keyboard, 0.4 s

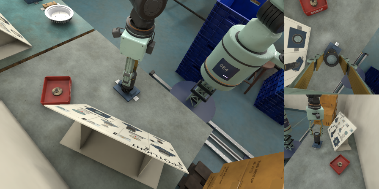R 51 547 429, 0 100 0, 31 0 95, 68. Base. Camera 678, 16 84 51, 98 -19 0

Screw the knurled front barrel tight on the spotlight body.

> x40
